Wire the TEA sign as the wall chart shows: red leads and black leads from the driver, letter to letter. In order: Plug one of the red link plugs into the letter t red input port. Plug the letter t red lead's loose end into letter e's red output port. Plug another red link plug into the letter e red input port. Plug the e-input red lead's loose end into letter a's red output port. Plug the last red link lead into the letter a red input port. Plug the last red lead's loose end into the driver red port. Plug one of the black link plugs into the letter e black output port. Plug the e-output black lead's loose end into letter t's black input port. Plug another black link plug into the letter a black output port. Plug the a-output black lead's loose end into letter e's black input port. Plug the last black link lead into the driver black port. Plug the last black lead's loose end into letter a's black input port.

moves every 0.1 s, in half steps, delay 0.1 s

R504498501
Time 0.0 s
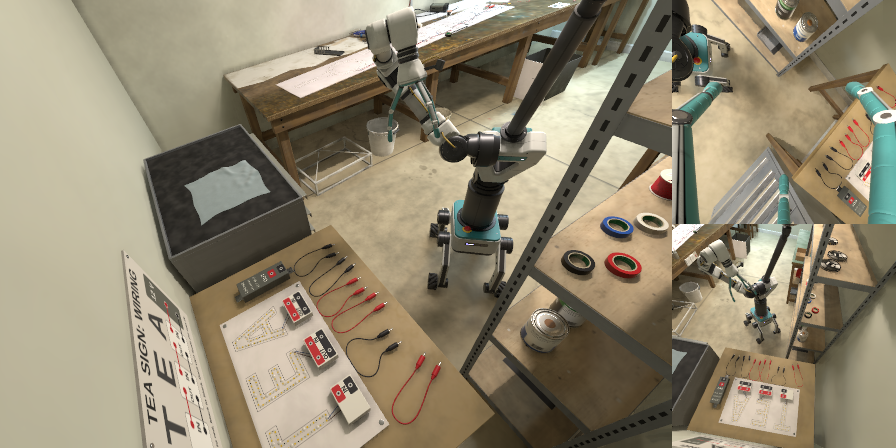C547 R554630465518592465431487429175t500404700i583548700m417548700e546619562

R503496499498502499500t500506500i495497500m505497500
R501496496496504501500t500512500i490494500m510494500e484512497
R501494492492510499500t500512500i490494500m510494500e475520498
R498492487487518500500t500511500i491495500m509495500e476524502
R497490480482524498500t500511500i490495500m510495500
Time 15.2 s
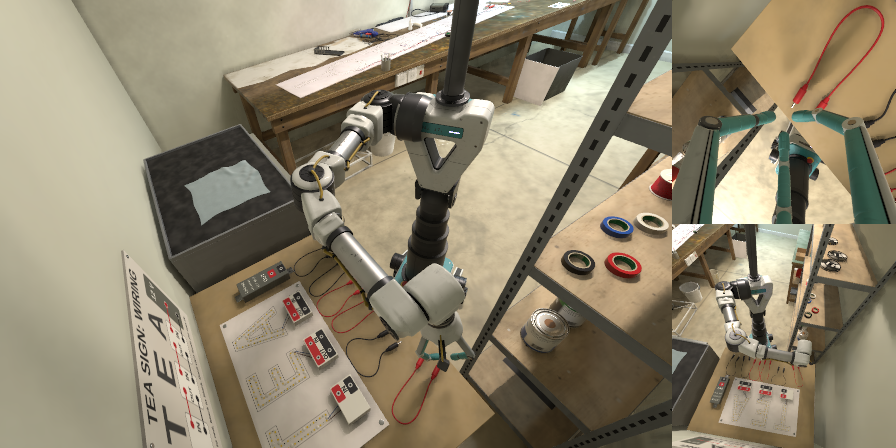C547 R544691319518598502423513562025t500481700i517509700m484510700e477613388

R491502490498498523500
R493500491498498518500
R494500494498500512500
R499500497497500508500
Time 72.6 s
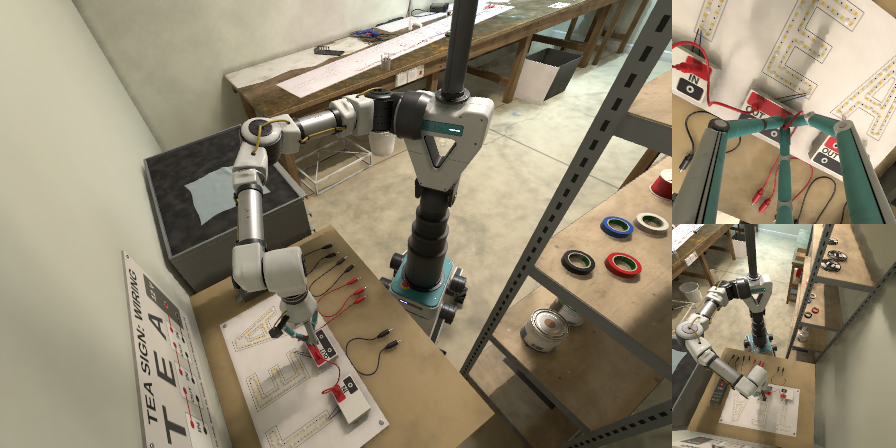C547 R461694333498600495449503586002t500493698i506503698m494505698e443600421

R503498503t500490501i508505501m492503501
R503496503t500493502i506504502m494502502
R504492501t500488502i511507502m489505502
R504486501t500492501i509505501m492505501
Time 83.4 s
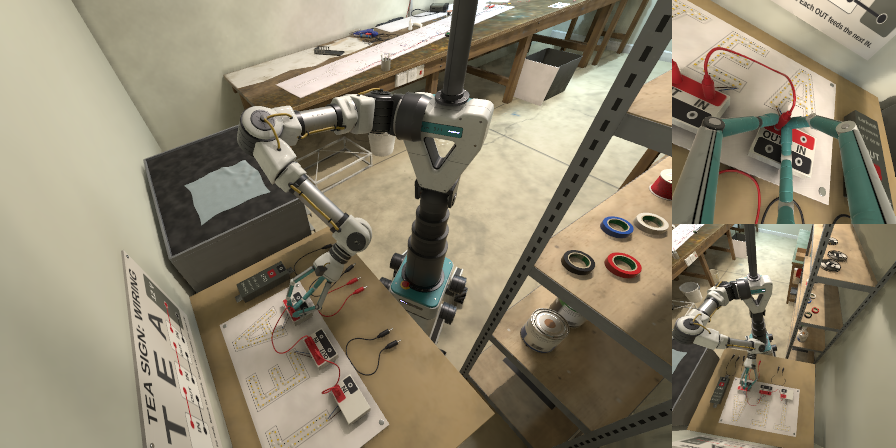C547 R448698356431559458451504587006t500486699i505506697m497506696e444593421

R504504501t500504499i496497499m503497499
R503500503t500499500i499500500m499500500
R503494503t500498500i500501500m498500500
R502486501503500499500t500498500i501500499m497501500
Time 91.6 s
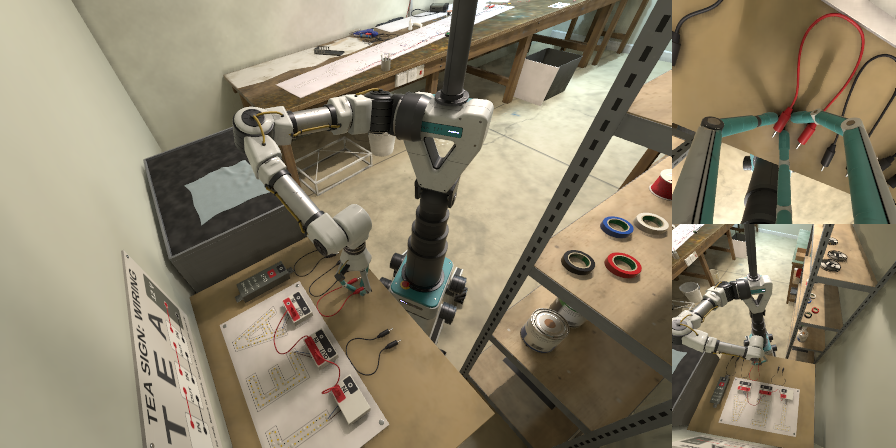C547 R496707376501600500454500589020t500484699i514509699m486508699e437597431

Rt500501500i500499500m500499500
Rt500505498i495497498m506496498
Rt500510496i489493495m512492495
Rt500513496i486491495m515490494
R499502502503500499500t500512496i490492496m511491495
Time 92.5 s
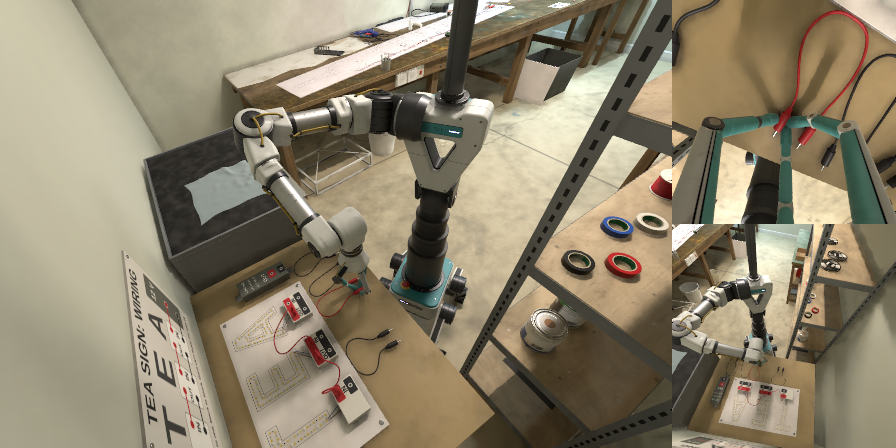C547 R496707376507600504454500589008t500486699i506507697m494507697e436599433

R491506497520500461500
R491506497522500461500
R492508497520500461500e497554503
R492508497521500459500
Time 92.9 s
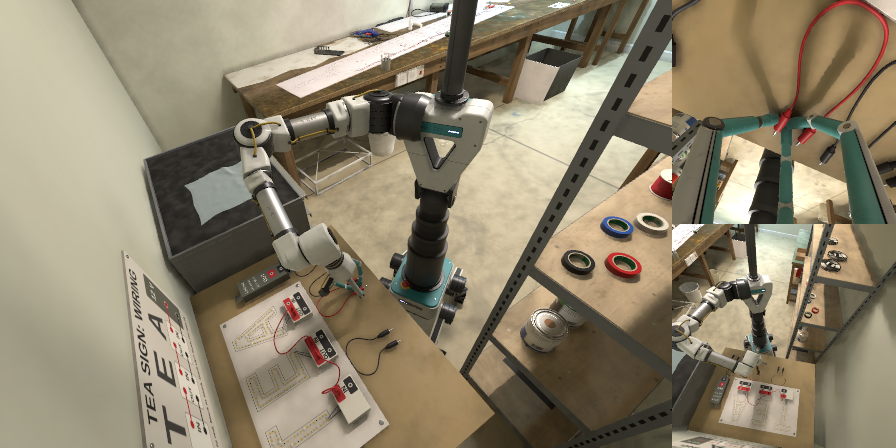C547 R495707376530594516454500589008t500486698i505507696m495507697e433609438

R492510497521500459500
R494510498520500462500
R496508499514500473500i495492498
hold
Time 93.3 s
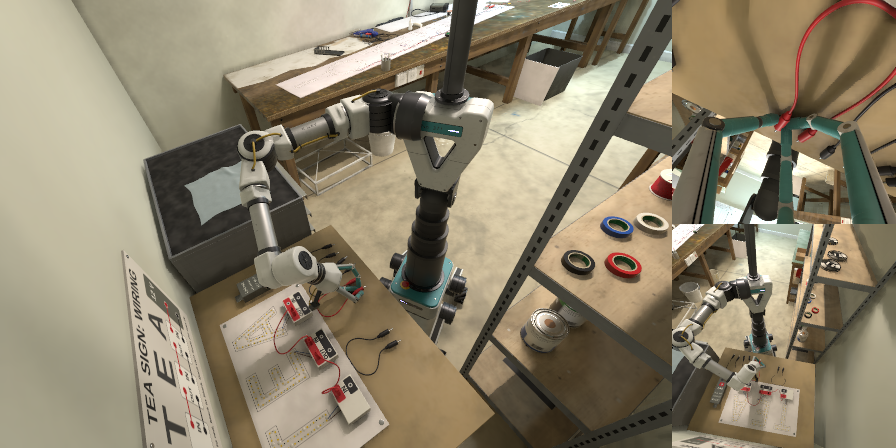C547 R495707376552581526454500589007t500486698i504507696m495507697e433618437

hold
Ri497492499
hold
R504502501t500514495i495490497m510490495
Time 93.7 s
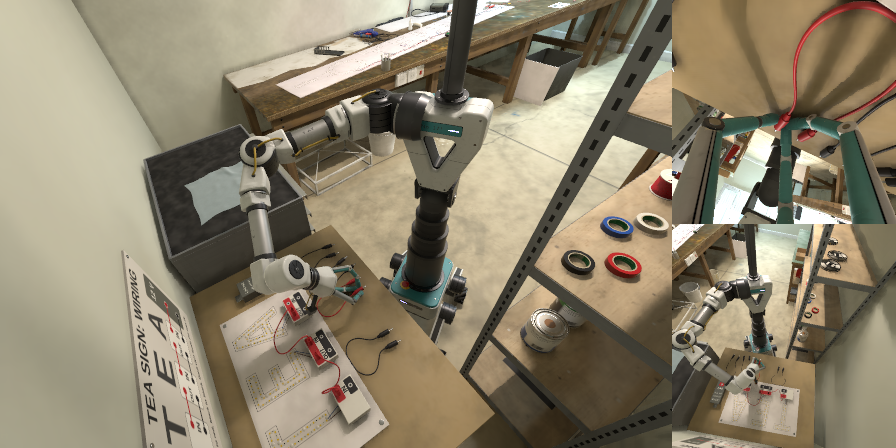C547 R495707375557577528454501589007t500486698i504507696m494507697e434620437

R504500501t500516494i493489496m512490494
R504496501
R503490503498500506500m513489494
R503482503493500513500
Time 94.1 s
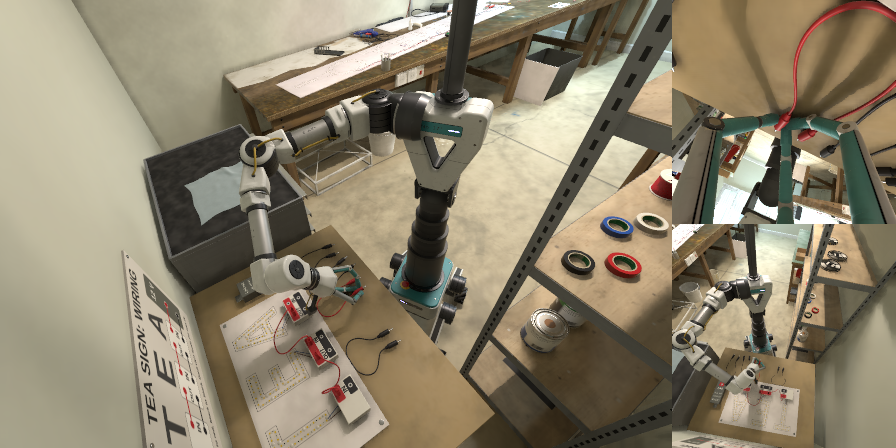C547 R495707376556578529454500589007t500486698i504507696m495507697e434620437

R497468503487500525500
R490458503481500536500i491488495m511489494
R476452502472500549500
R463454502466500558500e495406532
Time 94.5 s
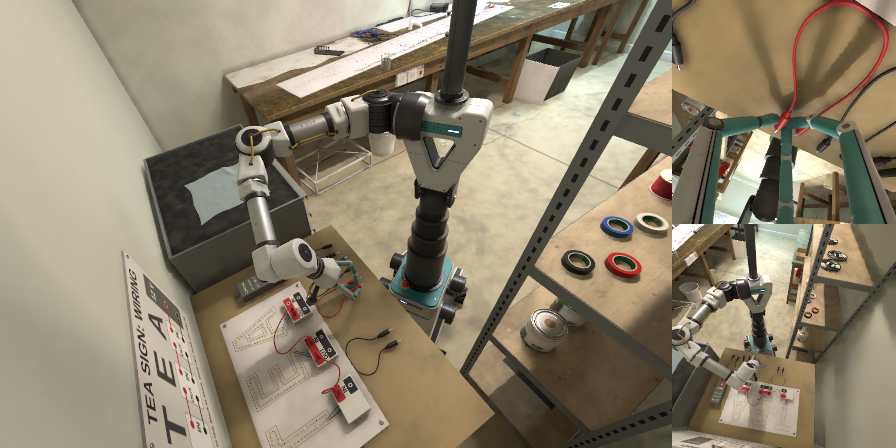C547 R493703375543588522454500589007t500486698i505506696m496506697e433614439

R451460501462500565500
R442466503461500567500
R437474503461500569500
R434476502462500569500
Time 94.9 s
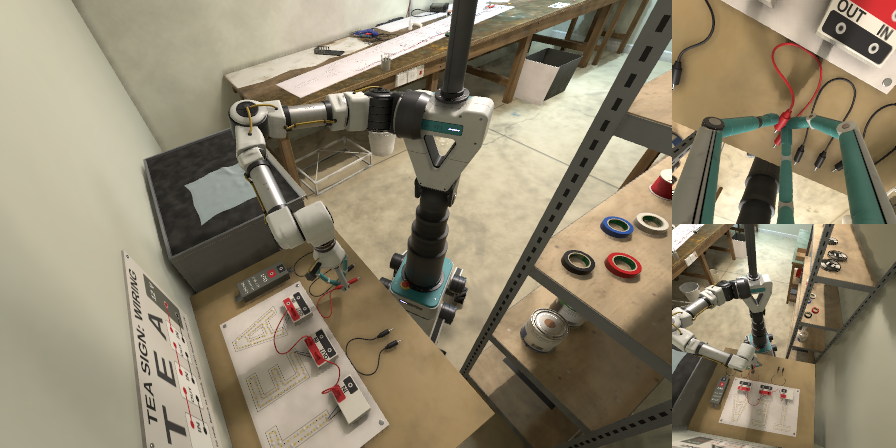C547 R481697375506600501454502589007t500486698i505506696m496506697e432597445

R434478502462500569500
R434480502462500569500
R432482499461500569500e524462468
R431486497461500569500e520492456
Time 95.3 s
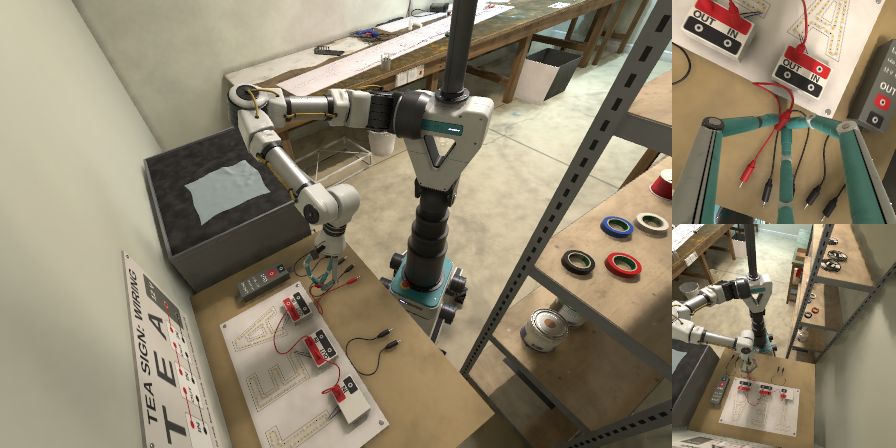C547 R464693374461589476453503588007t500486698i505506696m496506697e435585444

R431490490464500566500e514522450
R433494485466500560500t500516495i491488495m510488494e511542446
R440502478470500553500e515542440
R446508474473500546500
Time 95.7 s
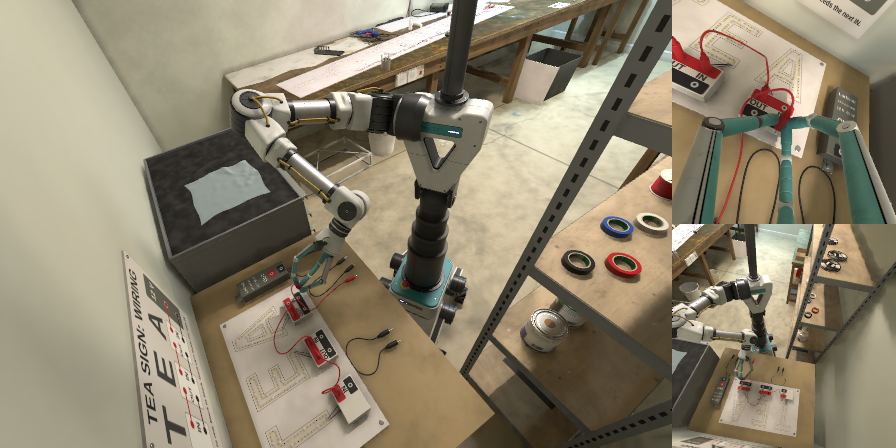C547 R452691371436566461451504587007t500486698i505506696m496506697e437588437

R456512474481502536500
R467514480486502527500
R481512489492500516500
R491510495
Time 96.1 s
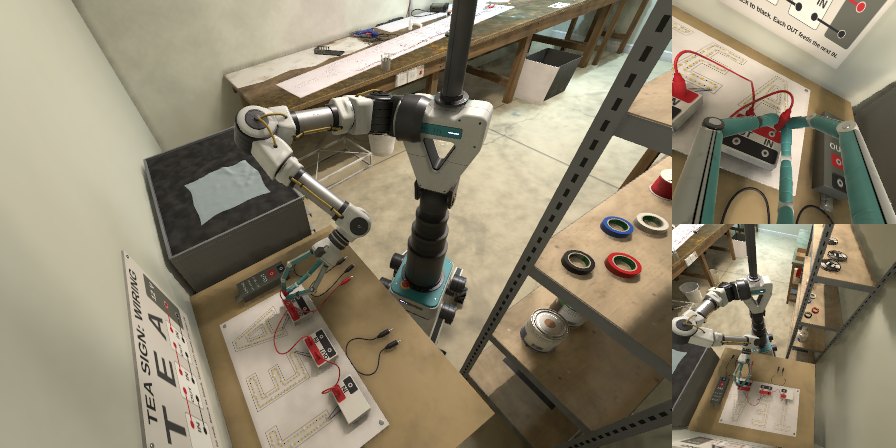C547 R443692366424547455451504587007t500486699i505506696m496506697e440594428

hold
hold
hold
hold
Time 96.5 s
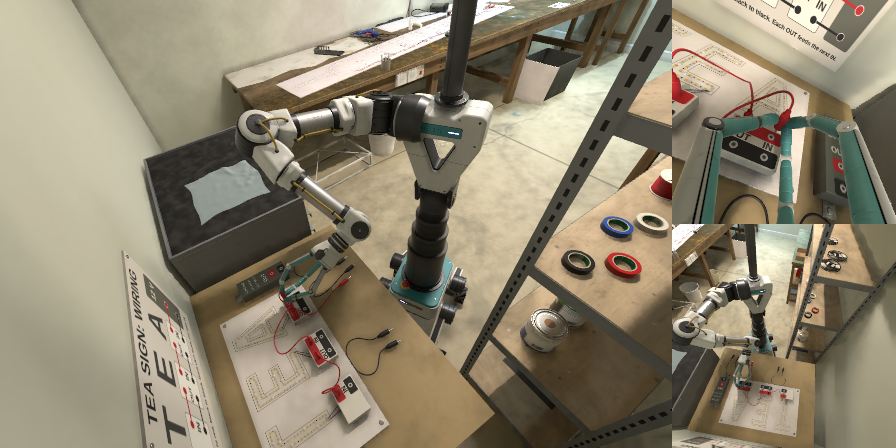C547 R442693366423545454451504587007t500486699i505506696m496506697e440596426

R504500501497502501500
R504504501i492487495m509488494
R506506502496502499500
R504506501496502499500
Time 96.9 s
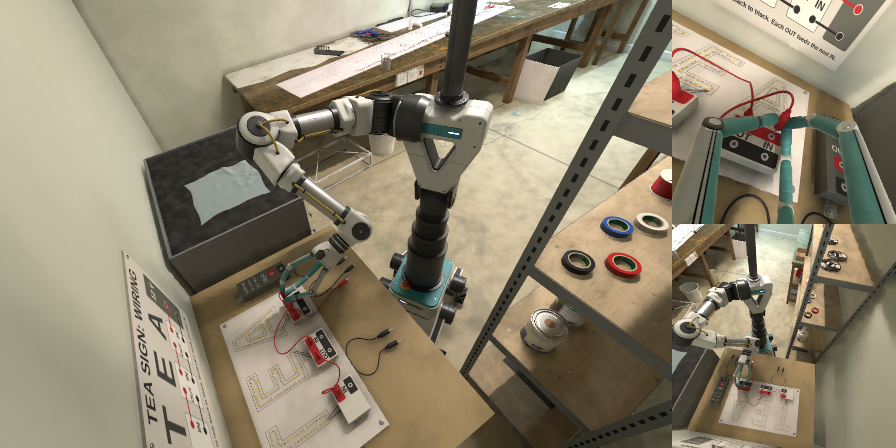C547 R442693366423545455451504587007t500486699i505506696m496506697e441597425

R503508503
R504512501
R504516501
R502514501
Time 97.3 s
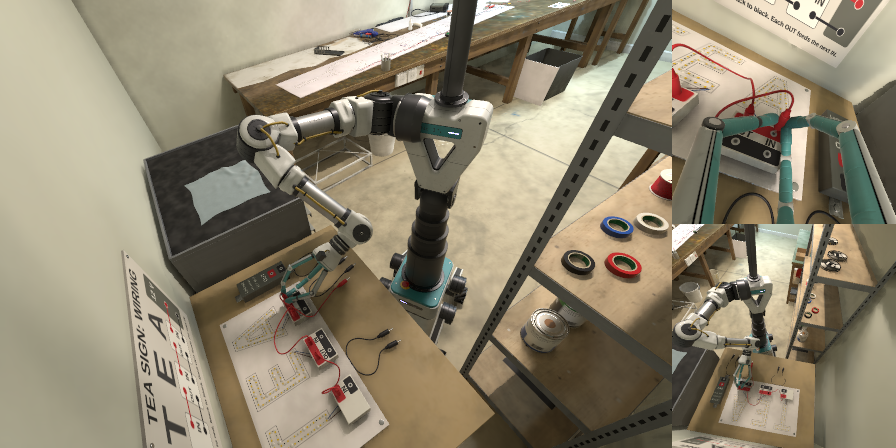C547 R442695366423544455452506587007t500486699i505506696m496506697e441599425

R502510501m508487495
hold
hold
hold
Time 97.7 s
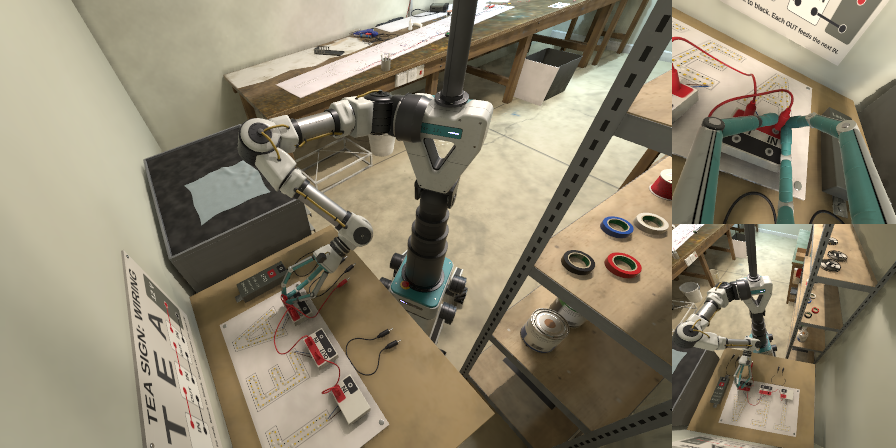C547 R442697366423544455452506588006t500485699i506505696m496506696e441601424

R501500503506500489500
R503500503511498481500
R503500503513498475500t500517494i490488495m506487496
R503504503513498475500
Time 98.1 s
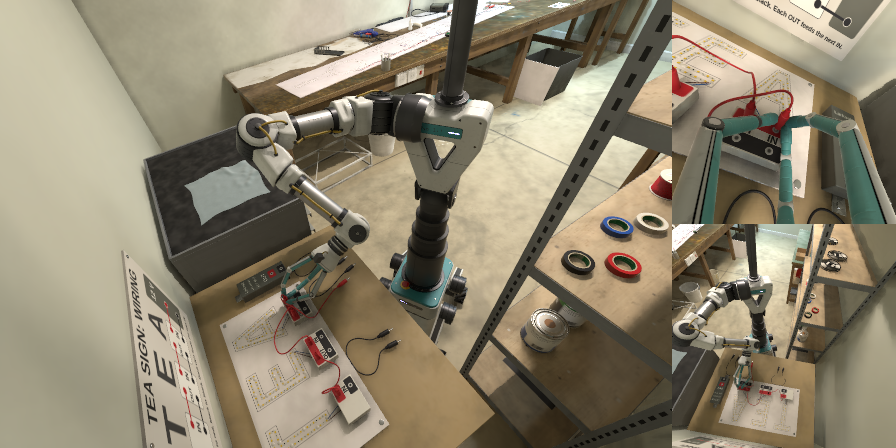C547 R442697366426551456452506588006t500485699i506505696m497505697e439599427

R501508503510498483500
R502508501
hold
Rt500513496i492491496m504492497
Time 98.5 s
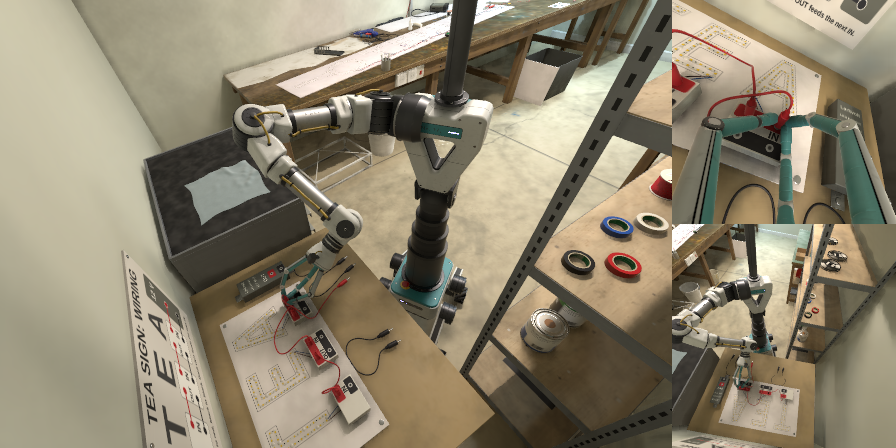C547 R442698366431559458452506588006t500485699i506505697m497505697e437596433

R504502501t500505499i497497499m501497499
R504500501t500499500i500501500m499500500
R504494501t500499500i500501500m498501500
R502488501503500497500t500498500i501500500m498501500
R500482500508500490500t500498499i502500499m497501500e484492539
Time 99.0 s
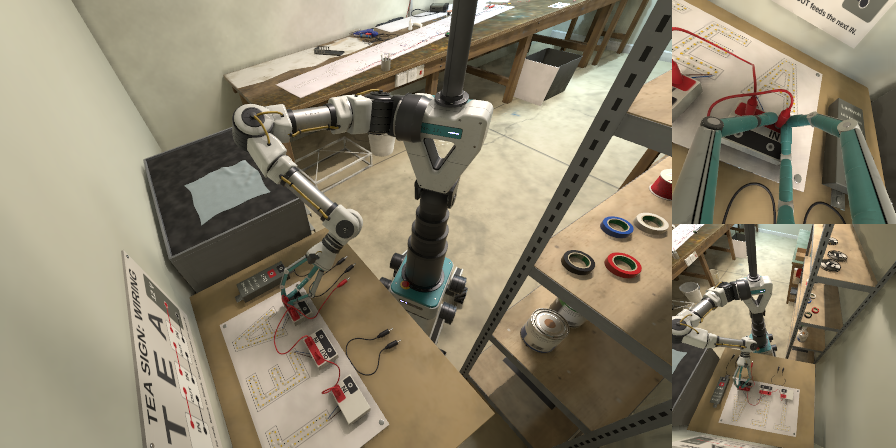C547 R443699366432560458452506587009t500483699i508506697m497506697e437596434

R497480497514498479500t500495500i505502500m494503501e474492567
R493478495524498464500t500496500i508503501m490504501e466490594
R490478492533496450500t500499501i507503502m491503502e464504608
R488472485536494441500i505502502m493501501
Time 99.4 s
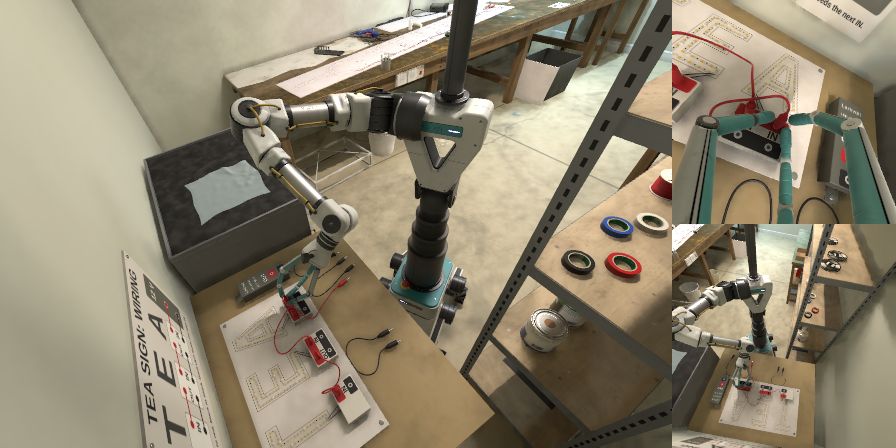C547 R442697367439570463452504588020t500479699i512508697m490509698e434594442

R488472485537494439500m496500501
R489472483537494437500
R490474481535494438500
R491480484530494447500
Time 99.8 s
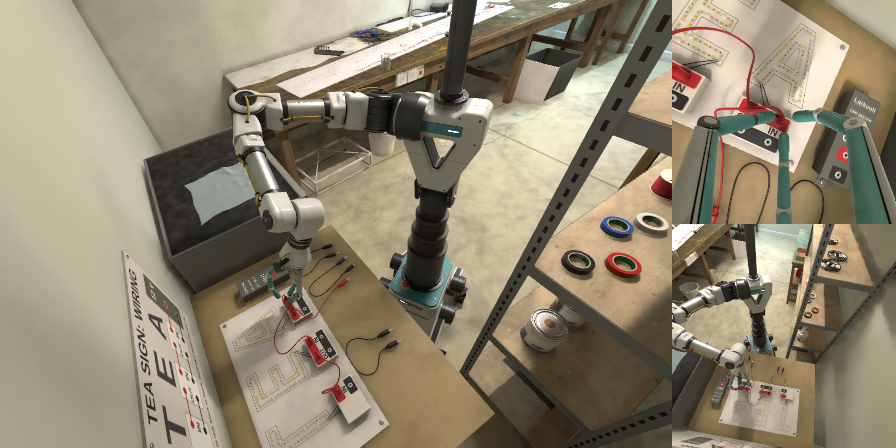C547 R442695366469593481451502587027t500480700i517510699m483510699e430595455

R493484489523496459500t500503500i498499501m502499501
R498490493513498475500t500509500i494496501m506497501
Rt500503500i498499500m502499500
Rt500506498i492495497m508496497
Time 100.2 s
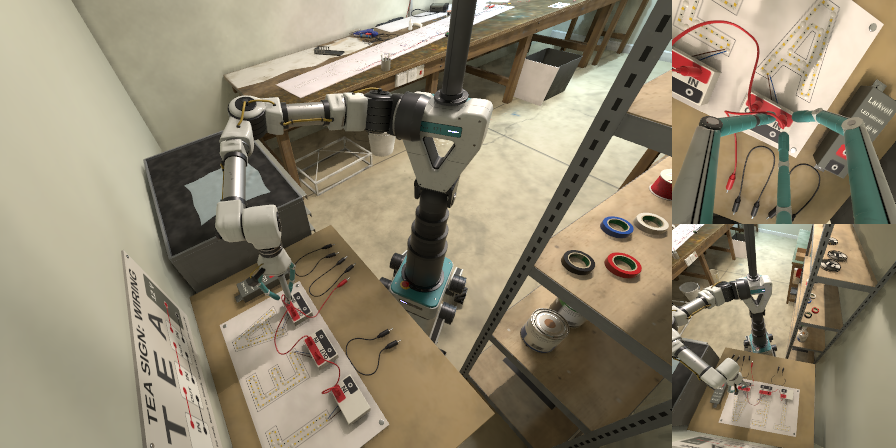C547 R442692364495600495450502586022t500484700i515509700m485509700e430598453

Rt500503500i497498500m503498500
Rt500504500i497498500m503498500
Rt500503501i498499501m502499501
Rt500503499i496498499m504498499
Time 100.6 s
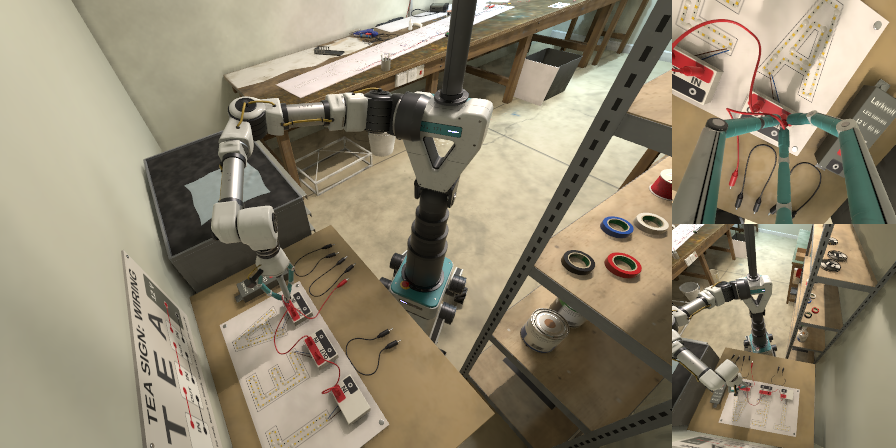C547 R442692364497600495450503586010t500489699i510506699m490506699e430598453

Rt500509496i488493495m512493495
Rt500512494i483490492m517490492
Rt500509497i488493495m513492495
Ri488493495m513493495
hold
Rt500510496i487493494m514492494
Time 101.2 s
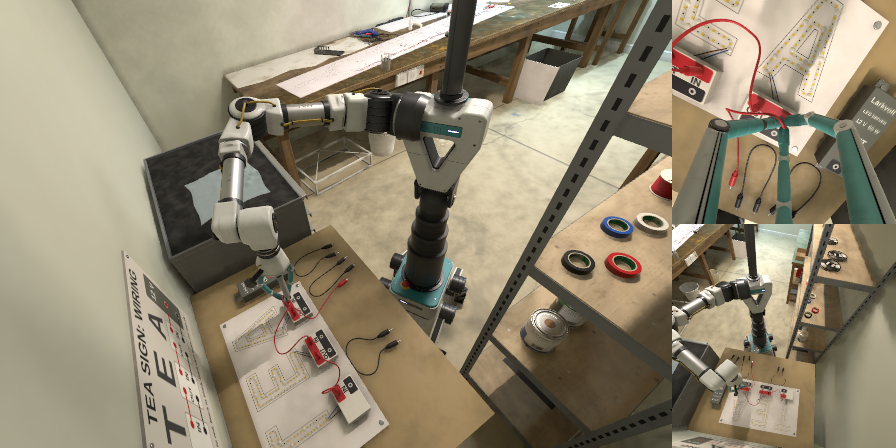C547 R442692364497600495450502586003t500493698i507504698m492505698e430598453

Ri486492494m515492494
hold
Rt500513495i482490492m518489492
R503500503t500516494i478488490m522487490
R504506506t500517493i477487489m523486489
R504512506
R503518503t500517493i477487488m525486488
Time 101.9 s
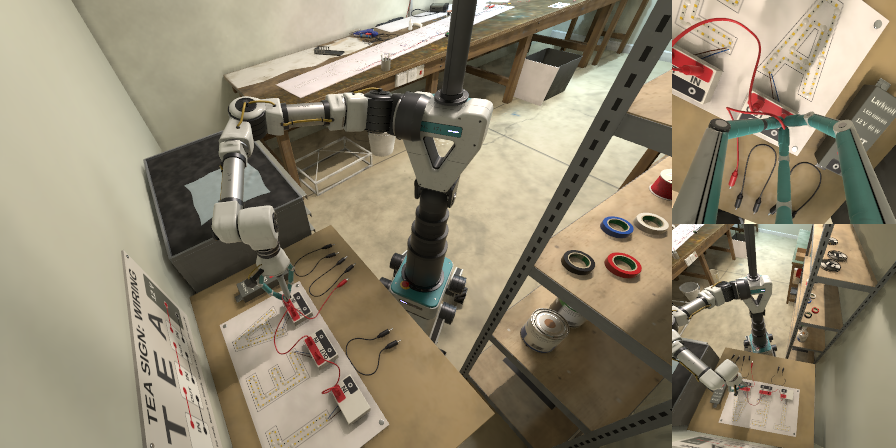C547 R442693364497600495450503586002t500494698i506503698m492504698e430598453

R503526503t500518492i475486487m526485487
R501530503t500519492i474485486m527484486
Rt500521491i472484485m529483485
R501520503t500523490i469483483m532481483
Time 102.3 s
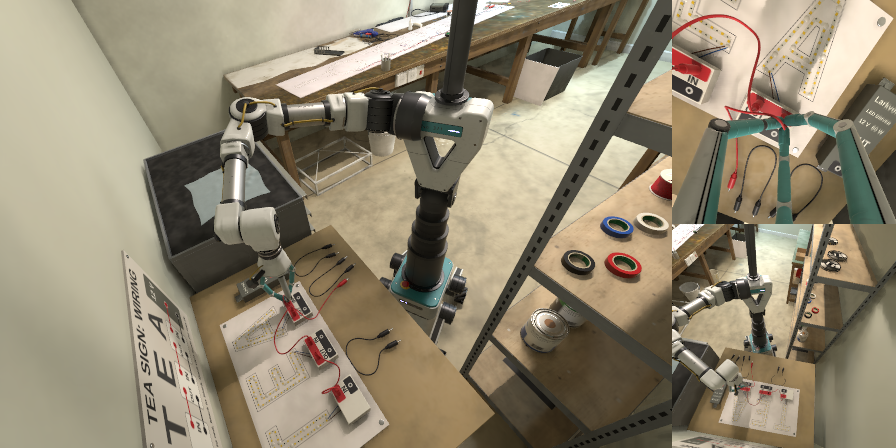C547 R442694365497600495450503586002t500494697i507503698m493505698e430599453

Rt500525489i467482482m533480482
Ri466482481m534480481
hold
R501518503t500524489i467482482m533481482
R501510503t500517493i475487488m525485488
R503500503t500503499i492496497m509495497
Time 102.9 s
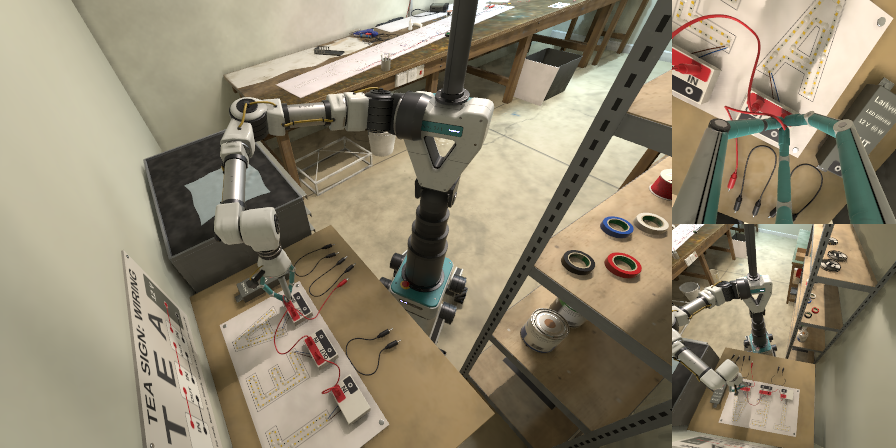C547 R442694365497600495450503586001t500494697i507503698m493505698e430600453

R503498503t500489502i508505501m493504501
R504496501t500492503i506505502m495503502
R504492501t500487502i511508502m489506502
R504486501i508505501m492505501
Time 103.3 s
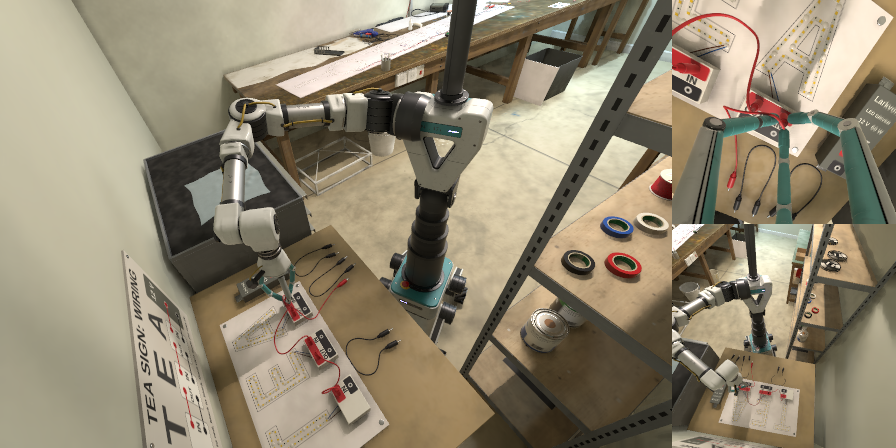C547 R442694365497600496450502586016t500485700i512507699m488507699e429599453

R504480501i505503500m495503500
R506474502t500500499i500500499m501500500
R517464506i498499500m502499500
R531458513500498500500t500502500
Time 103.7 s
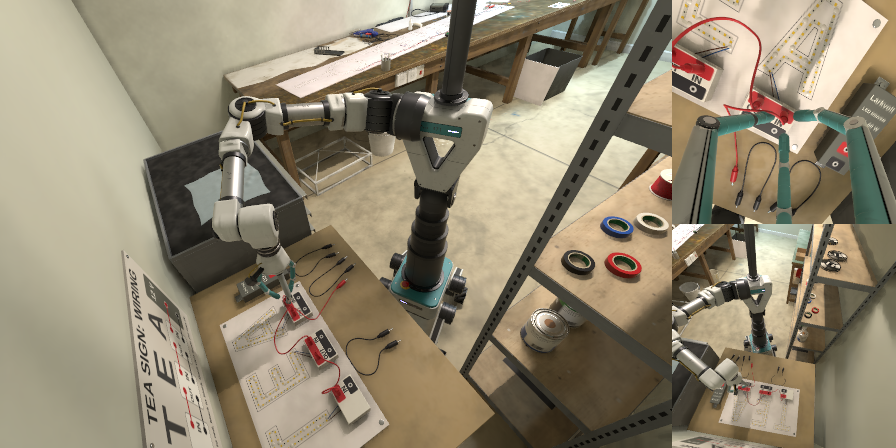C547 R443691365497600495450502586028t500479699i518510699m482510700e430598454

R558464527500494500500e501480515
R585478541503492499500
R610504554505488498500
R626526562505486498500
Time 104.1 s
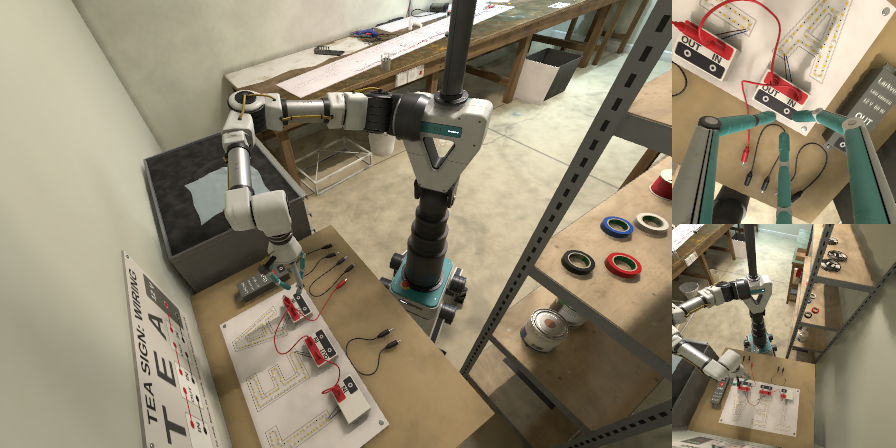C547 R453686370497600496447502585026t500481700i517510700m483510700e430595456

R626544562505486498500
R620554558506488496500e501514479
R598554548506490496500e502514475
R576546536503492497500e504512476
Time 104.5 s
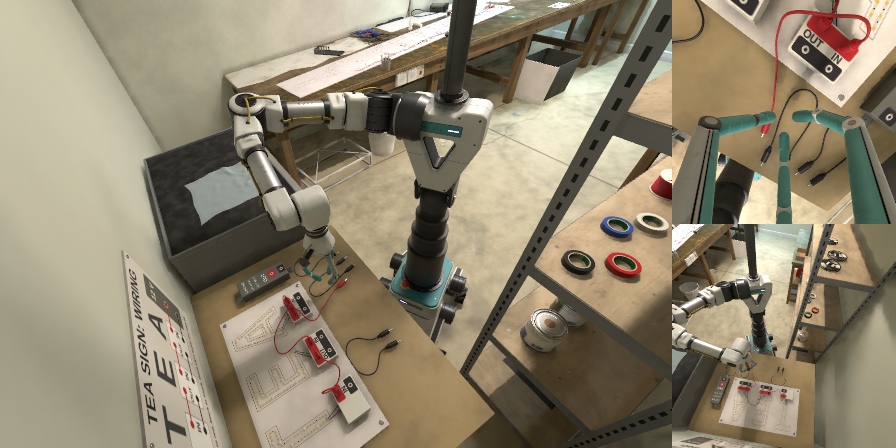C547 R474694380499600498440501580026t500481700i517510700m483510700e430596454

R551534524
R529520513
R514508507
hold
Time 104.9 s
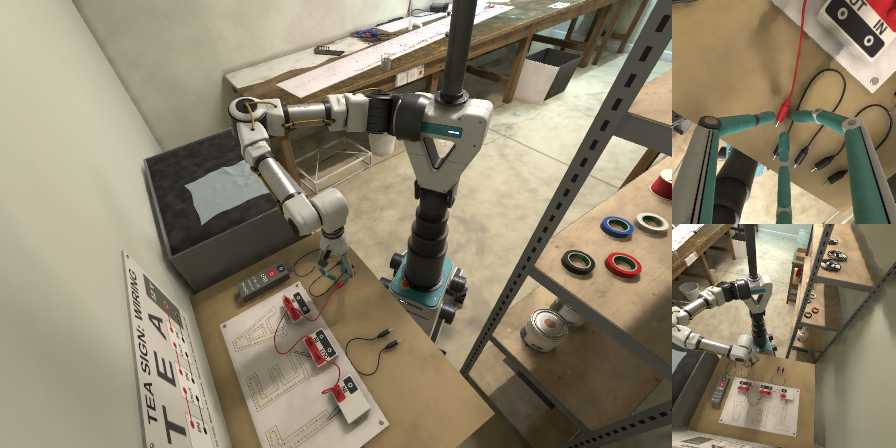C547 R483700384500600499438500579026t500481700i517510700m483510700e431597450

R504500501
hold
hold
R499504497502492501500
R496512494502484501500
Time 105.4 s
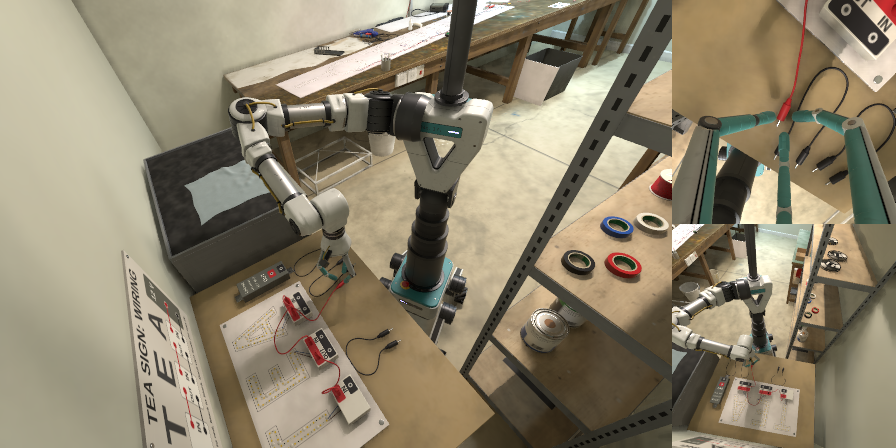C547 R483700384500600499438500578026t500481700i517510700m483510700e431598449

R494524494502480501500
R496532494500482500500
R499532497
R501526498500494500500
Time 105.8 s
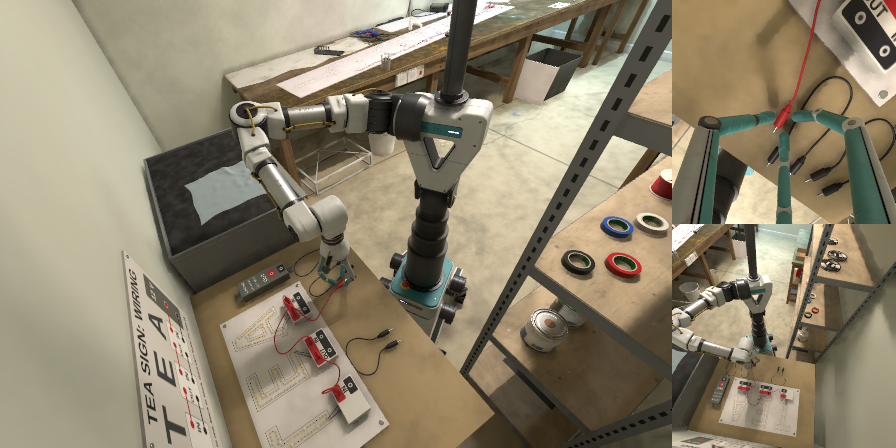C547 R482705383500600500430500571026t500481700i517510700m483510700e431600448

hold
R504506501
hold
Rt500503500i498498500m503498500
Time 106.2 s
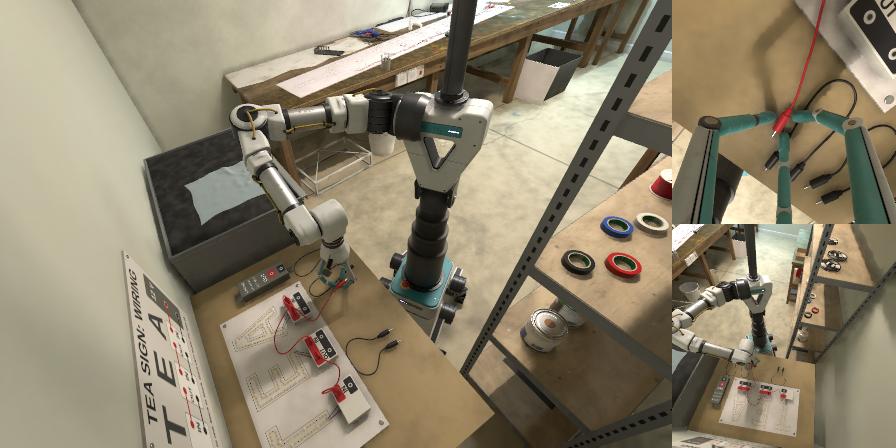C547 R481707383500600500429500570026t500481699i517510699m483510699e431601447

Rt500505500i496497500m504497500
R502504501t500505500
Rt500505500i496498500m504497500
Rt500501500i496497500m504497500
R502504501t500501500i499499500m501499500
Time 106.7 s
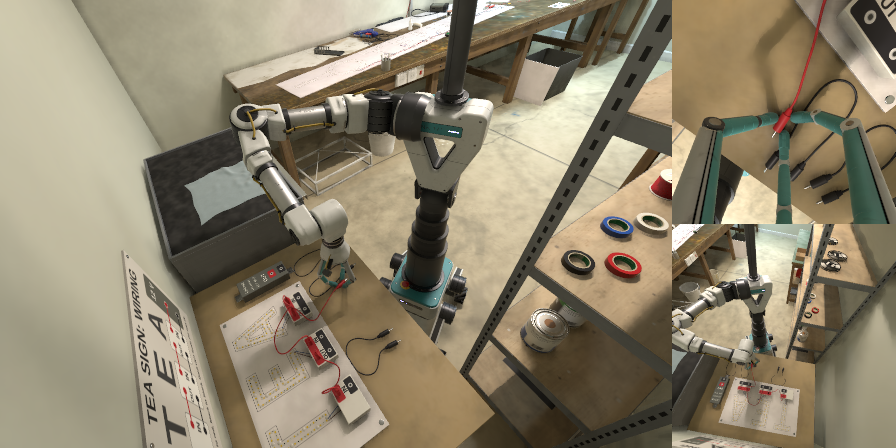C547 R482707383500600500429500570019t500485700i514509700m486508700e431601447

Rt500506498i493495498m506496498
Rt500511496i488493495m512493495
R502504501503500499500t500514495i484490494m515491494
R498504499512500490500i489491495m510491495
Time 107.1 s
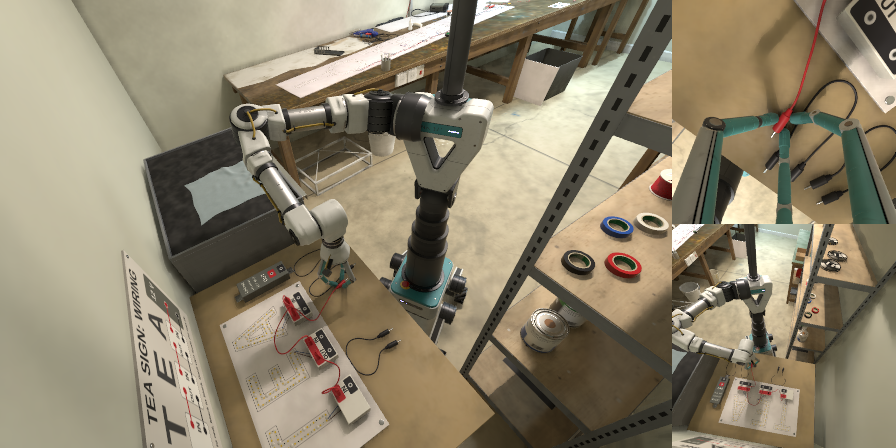C547 R482707382500600500429500570013t500486699i510508699m491507699e431602447

R495504496522500480500i491491496m509491496
R493504495529502472500
R494504494532502471500
R494506494534500470500
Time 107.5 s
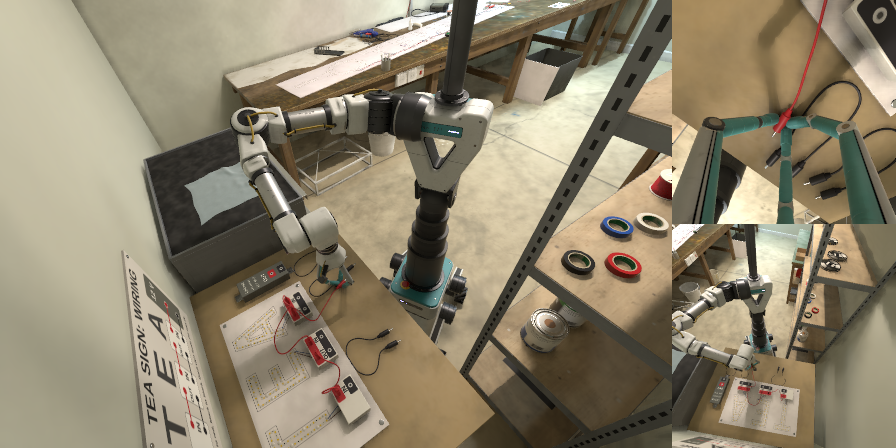C547 R481707382510599510429500570008t500486699i505507697m495507697e431604446

R494508494534500470500e511534464
R494508494532500469500
R495510496532500469500
R495510496532500469500
